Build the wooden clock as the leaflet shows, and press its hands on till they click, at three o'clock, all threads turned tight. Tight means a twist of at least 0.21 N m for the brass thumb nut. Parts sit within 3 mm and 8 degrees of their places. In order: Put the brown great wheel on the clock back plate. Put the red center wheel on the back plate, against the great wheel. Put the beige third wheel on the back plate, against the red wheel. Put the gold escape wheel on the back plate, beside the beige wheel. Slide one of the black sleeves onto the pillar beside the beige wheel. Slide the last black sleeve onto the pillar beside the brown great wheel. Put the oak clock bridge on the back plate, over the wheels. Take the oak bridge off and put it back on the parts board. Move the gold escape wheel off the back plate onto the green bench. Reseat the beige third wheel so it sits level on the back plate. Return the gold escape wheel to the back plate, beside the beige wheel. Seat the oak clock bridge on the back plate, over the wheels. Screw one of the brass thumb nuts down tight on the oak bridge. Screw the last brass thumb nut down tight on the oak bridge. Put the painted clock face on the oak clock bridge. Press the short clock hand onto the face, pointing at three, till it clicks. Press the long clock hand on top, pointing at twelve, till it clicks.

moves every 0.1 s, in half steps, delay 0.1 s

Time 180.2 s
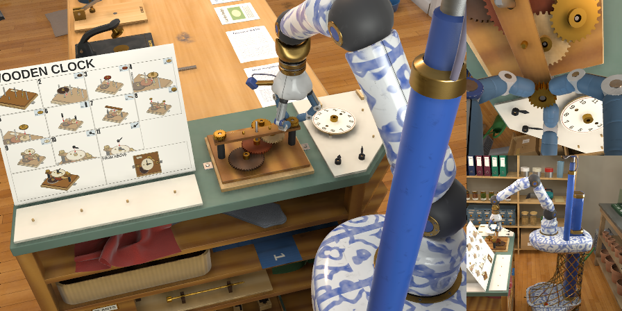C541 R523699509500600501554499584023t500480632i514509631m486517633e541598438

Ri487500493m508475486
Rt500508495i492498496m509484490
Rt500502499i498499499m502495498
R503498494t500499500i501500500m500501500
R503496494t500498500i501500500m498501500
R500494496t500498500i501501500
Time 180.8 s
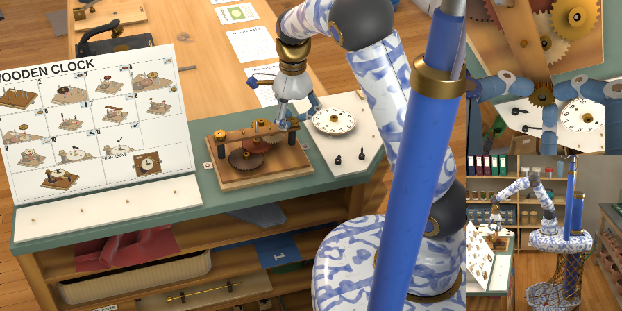C541 R523699509500600501554500584026t500479632i515511631m486517633e541598438

R500482498t500497500i501501500m497501500
R504470500500496500500t500494500i506503500m494501500
R511466507500484500500t500495500i507502500m493499500
R520476516500466500500i507501501m494497500
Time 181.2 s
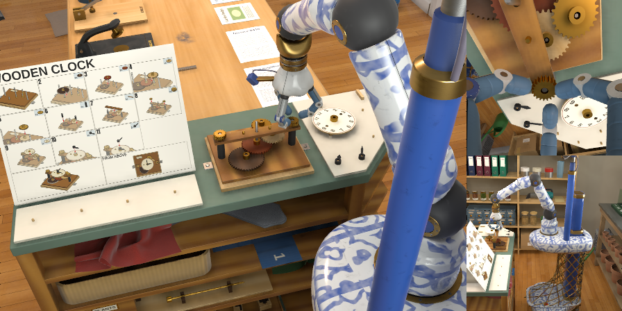C541 R524694508500600501552500585034t500474632i518513631m481518633e544596437

R535498528498444500500
R548516535498424500500m498498500
R554524540500412500500
R554524540500408500500
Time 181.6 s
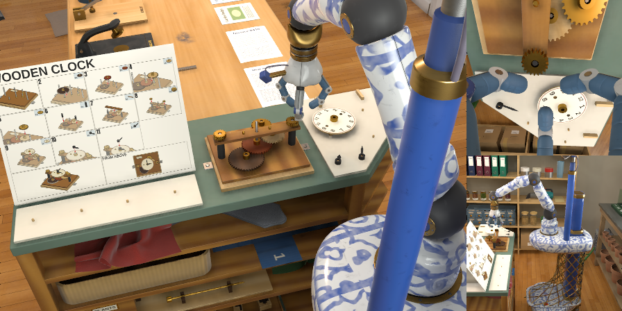C541 R532695515500600500508500600039t500472632i523514632m477515633e548597444

R554524540500406500500m500499500
R554524540500406500500
R556528540500412500500
R554532540500422500500
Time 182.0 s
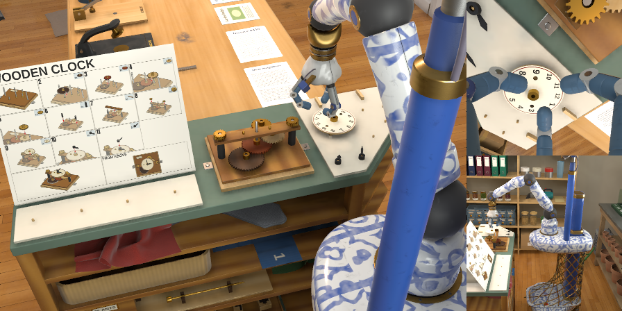C541 R543700523500600500448500585039t500472632i523514632m476514633e552600451

R541532529500452500500
R524526517502480500500
R509512507502494500500e495506508
hold
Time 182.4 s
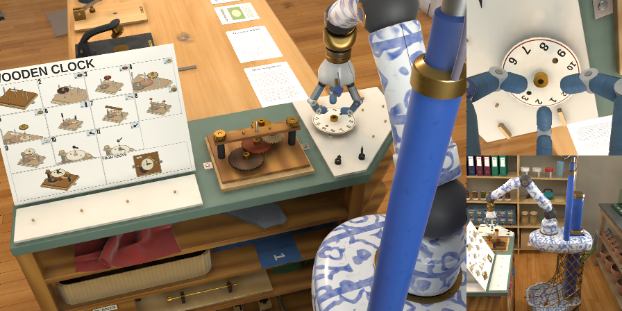C541 R552706529499600500419500559039t500472632i523514632m476514633e556603458

hold
hold
R502514502t500504501i498498501m503498500
R504530504t500505501i496498501m505497500
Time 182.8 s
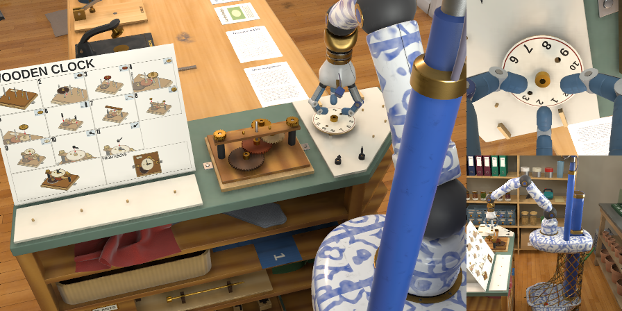C541 R552707529500600500419499559039t500472632i523514632m476514633e555603458

R504534504t500505500i496498500
R502528502t500504500i495497500m505497500
R500520500t500503500i495497500m505497500
R500512500t500503500i495497500m505497500
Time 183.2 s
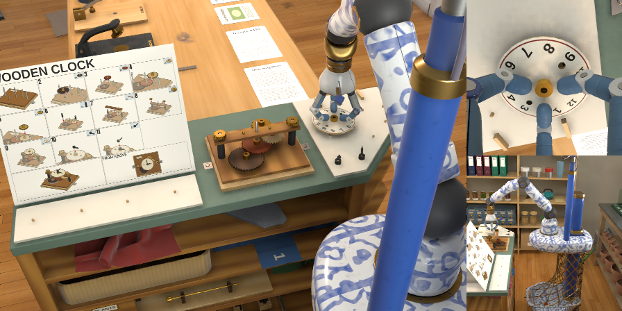C541 R552714530500600500419500559027t500478633i519511633m482510633e555606462

R500506498t500503500i495497500m505497500
Rt500504500i495497500m505497500
Rt500504500i495497500m505497500
Rt500504500i499500500m500500499
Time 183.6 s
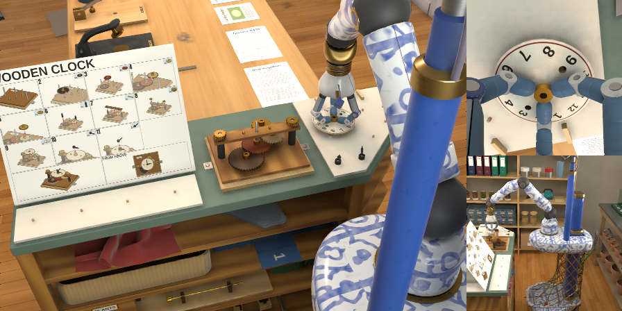C541 R552715530500600501419499559017t500482633i514508633m487508633e555606462

Rt500501499i497498498m503498498
Rt500504496i493496494m507496494
Rt500506495i489493492m512493492
Rt500507495i489494492m512494492
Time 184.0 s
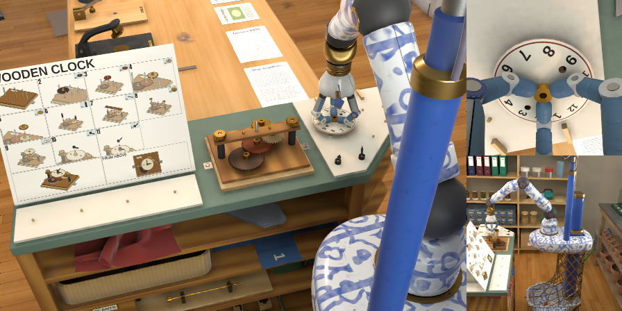C541 R552715530500600500419499559014t500483632i513507632m488506632e555607462

Rm511495493
R500496500
R500486500
R500474500
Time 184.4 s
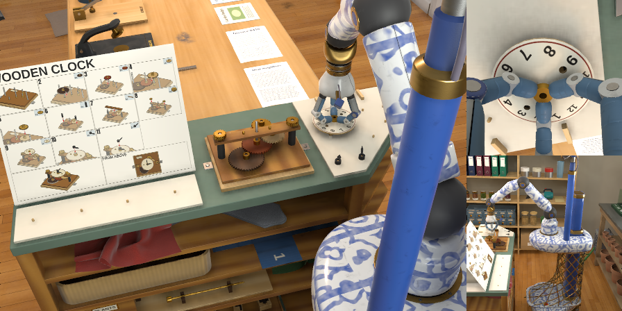C541 R552714530500600500419499559014t500483632i513507632m488506632e555606462

R494456497500504500500
R485440492500510500500
R466436482500516500500
R447438472500522500500
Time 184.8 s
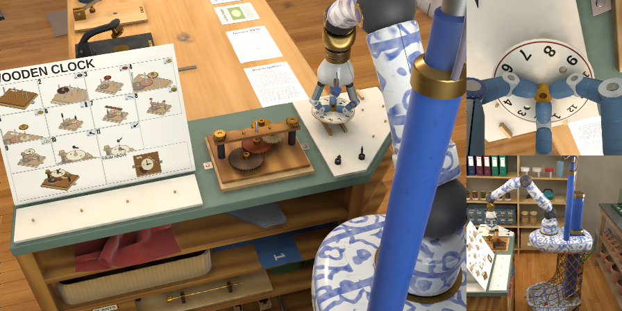C541 R548702528499600501424499564014t500483632i513507632m488506632e555602455

R435444465500526500500
R428452462500528500500
R422462459500530500500
R418472457498530500500
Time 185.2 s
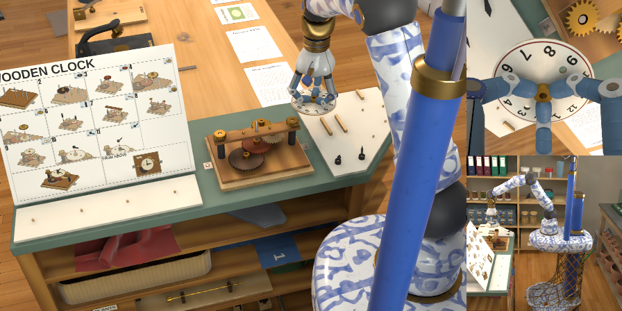C541 R535692521500600501437499577014t500483632i513507632m488506632e552598448

R410482454498532500500
R405492451500532500500
R405496449500530500500
R409498452500526502500e465504474
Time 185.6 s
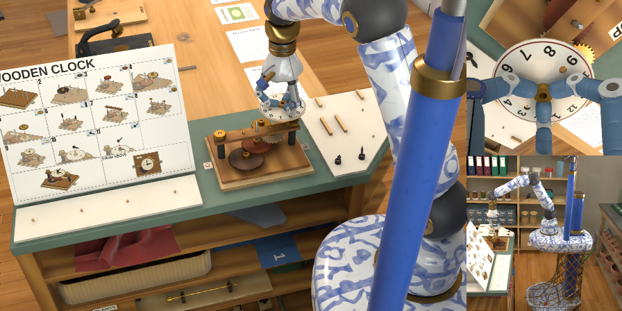C541 R515689510500600501457500590014t500483632i513507632m488506632e547597441

R430504462500518502500
R456508477500510500500
R481504490
R494500497
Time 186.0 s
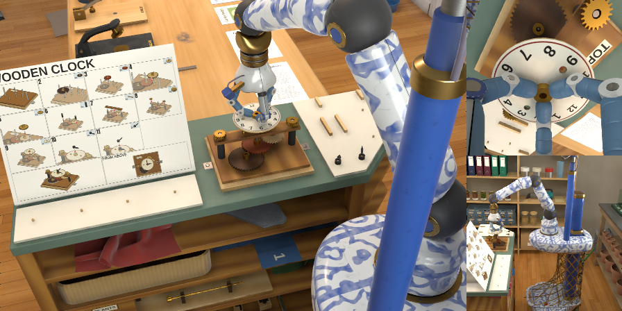C541 R502690503501600500468500595014t500483632i513507632m488506632e540598437

R500500500
hold
R502500500500498502500
R502504500500496502500
R504510502500494500500
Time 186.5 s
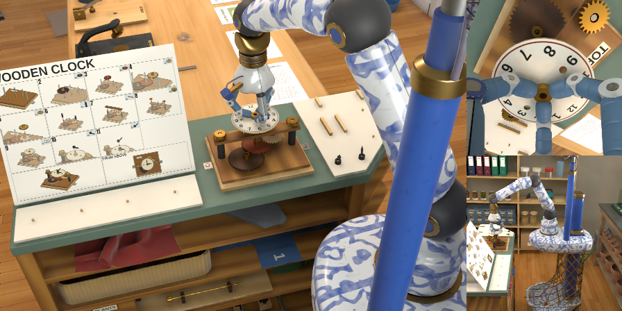C541 R501690503500600500467500594014t500483632i513507632m488506632e540598437

R502514502
R500514502500498500500
R500516500
R502520500m511496493
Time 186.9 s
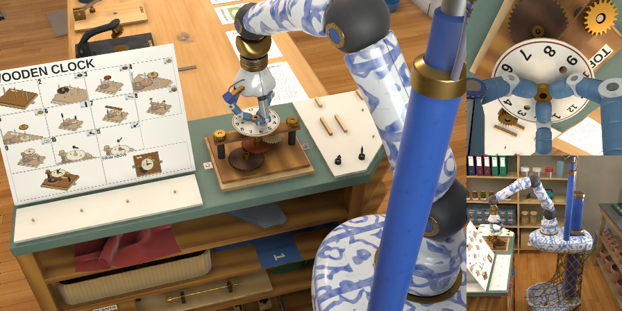C541 R502693504500600500465500594014t500483632i513507632m488506632e540598438

R502520500
R500518500
R500516500
R500516500
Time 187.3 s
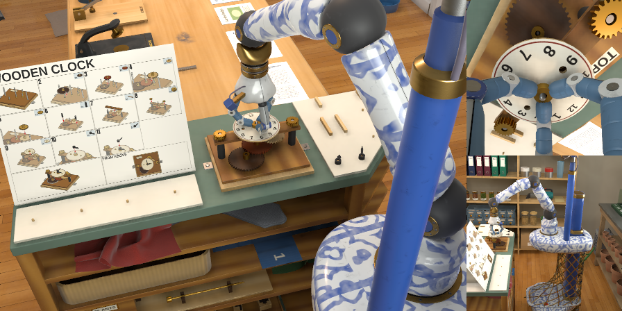C541 R502698504500600500464500593014t500483632i513507632m488506632e538600440

hold
hold
hold
Rt500503498i494497497m506498497
R500498500t500499500i499500500m501500500
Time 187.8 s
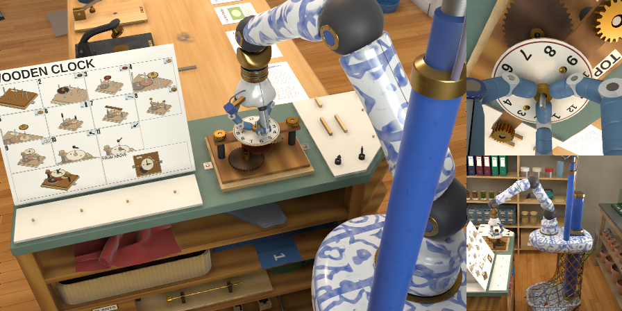C541 R502700504500600500464500593014t500483632i513507632m488506632e538600440

R500496500i501500500m499500500
R500494500t500498500i501501500m499501500
R500484500i502501499m498501499
R502470500t500497499i502501499m498501499
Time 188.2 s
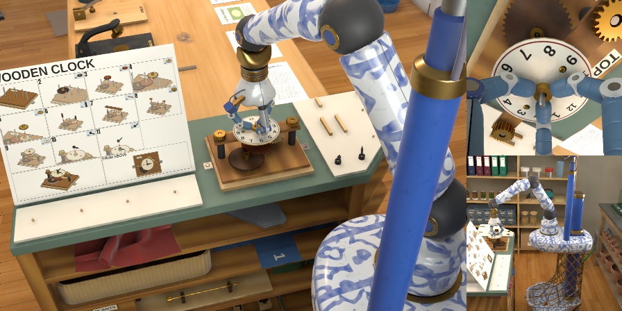C541 R502699504500600500464500593018t500481632i514508633m486507633e539600439

R504460498500504500500t500494500i507504500m493504500
R508458497500514500500t500496500
R527472493500536500500t500498501m495504501
R547490489500558500500
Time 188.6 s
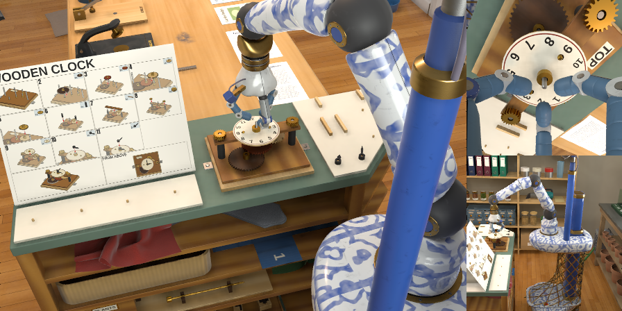C541 R503690503500600500473499596030t500476632i520511632m480510632e542597436

R558498486500574500500
R562500487500584500500
R560500486500590500500
R556502486500590500500
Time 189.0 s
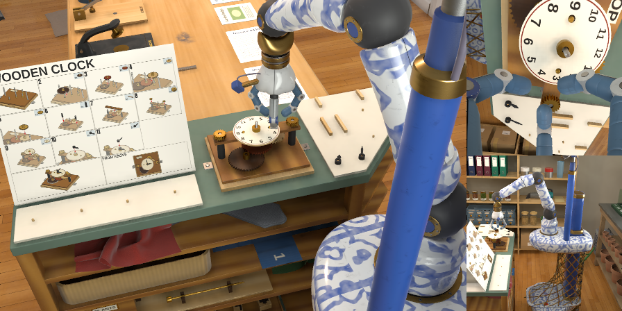C541 R516690500499600501530500595032t500476633i521512633m479512633e548593432

R552504486500590498500
R552504488500590498500
R552508488500590500500e510494483
R549512489500592500500
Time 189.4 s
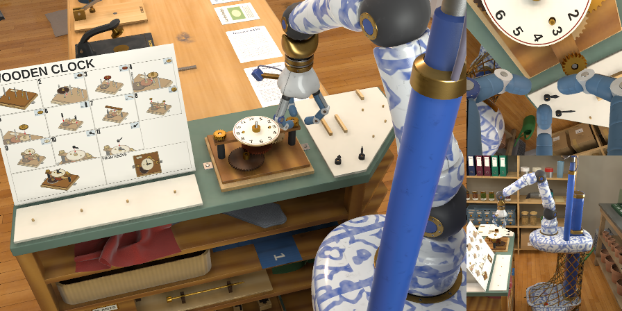C541 R526691498500600501579500561032t500476633i521512633m479512633e551591429

R547520489500592500500
R547526489500590500500
R545532489500590500500
R543538489500590498500
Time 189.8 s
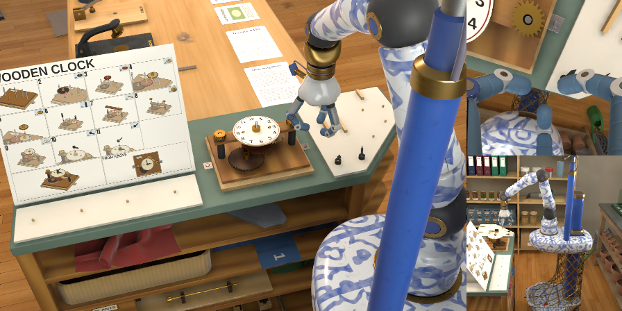C541 R539696495499600501599501487032t500476633i521512633m479512633e552590427

R541548488500588498500
R539554490500580500500
R531550493500554500500
R519538496500524500500
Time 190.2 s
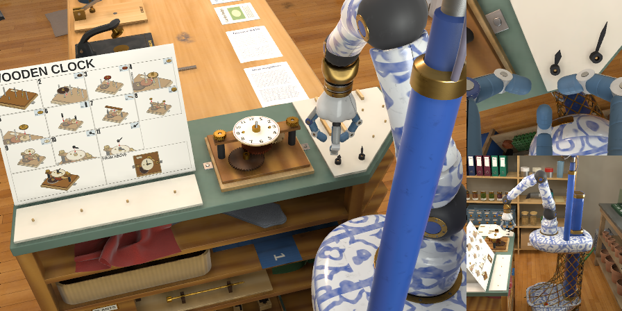C541 R547705493500600500576501435032t500476633i521512633m479512633e549592429

R508520497500508500500
hold
hold
hold
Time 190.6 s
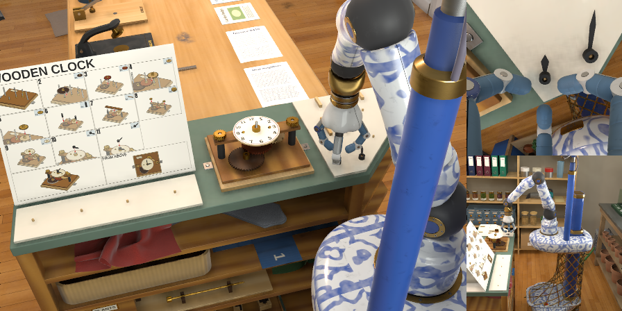C541 R549711492500600500568501427032t500476633i521512633m479512633e546594431

R500512502t500506500i496498500m504497500
R502524502
R502528502i496498500m505497500
R502524500t500503500i496498500m505497500
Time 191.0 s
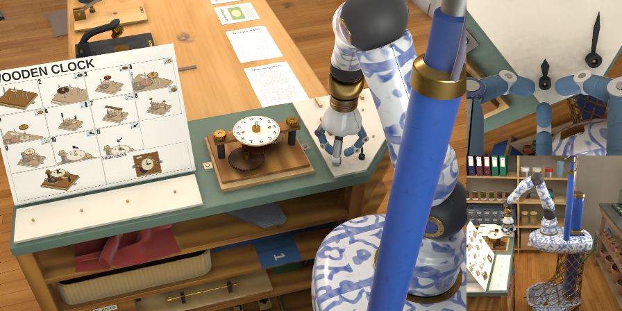C541 R550714493500600500568500427024t500481633i518510633m482510633e545595433

R500516500t500503500i496498500m505498500
R500510500t500503500i496498500m505497500
Rt500504500i496497500m505497500
Rt500504500i496497500m505497500
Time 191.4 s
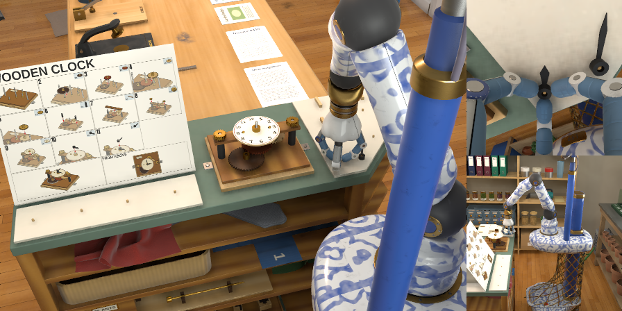C541 R550717493500600500568500427013t500485633i514508633m488507633e543596436

R500500500t500504500i496497500m502499500
Rt500501499i498499499m503499498
Rt500503496i494497495m507496494
Rt500506495i490495492m511494491
Rt500505496i493496494m508495494
Rt500504497i493496495m507496495
hold
R500498500t500504498
R500488500
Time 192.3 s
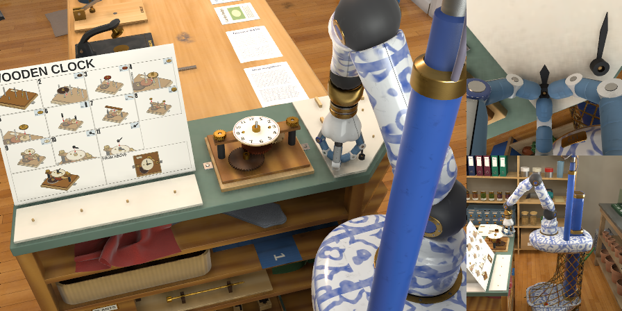C541 R550717493500600500568500427009t500487632i512507632m490506632e543596436

R500476500500494500500
R496462500500466500500
R494452501500434500500
R490454503498416500500t500505497
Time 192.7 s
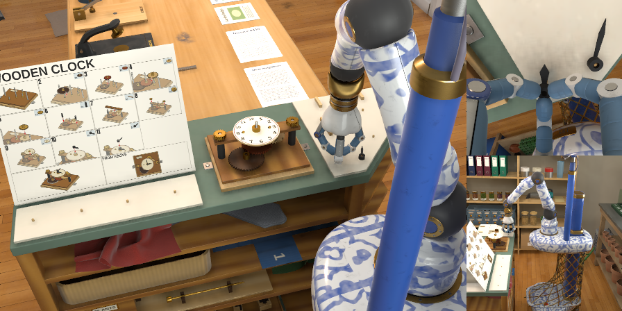C541 R549710493500600501585501447009t500487632i512506632m490506632e549593431

R483460504498408500500t500506496i491495493m508495494
R477464506500404500500i490495493m509494493
R477470504500404500500t500507496m510494493
R477472506498406500500i490494492
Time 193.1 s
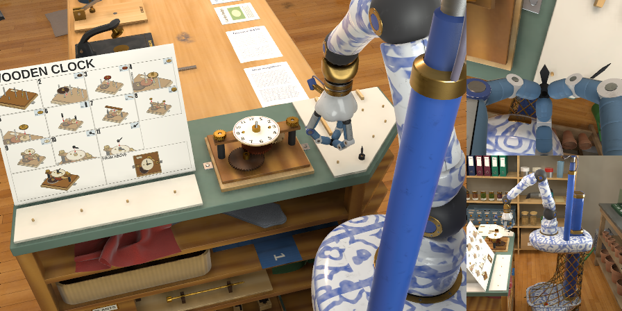C541 R544702493500600500599500516009t500487632i512506632m490505632e555590429

R477474506498406500500
R477476504498404500500
R475478505500404502500
R475480505498404502500
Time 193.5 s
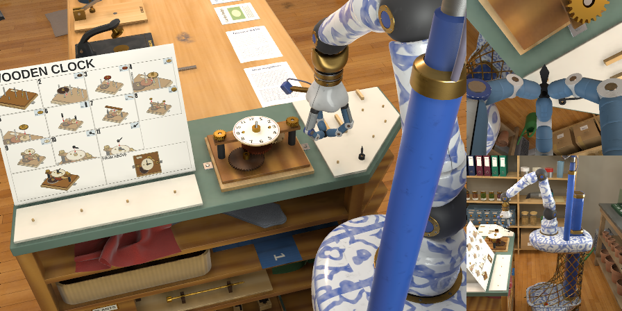C541 R539696494500600500562500578009t500487632i512506632m490505632e558589428

R475482505498406500500
R475482503500404500500
R473484505500404502500
R473486505498406500500
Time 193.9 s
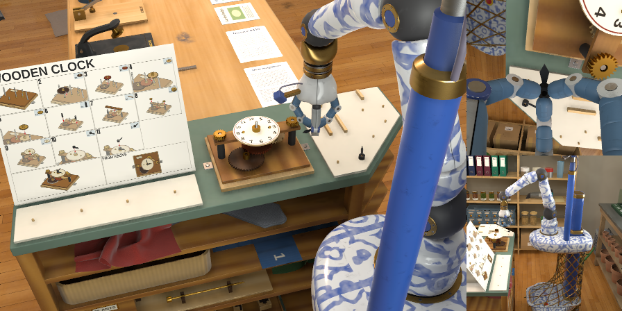C541 R533692495500600500494500600009t500487632i512506632m490505632e558589429

R473486505498406500500
R473488505498404500500e490504503
R473488505500404502500
R469490507500404502500
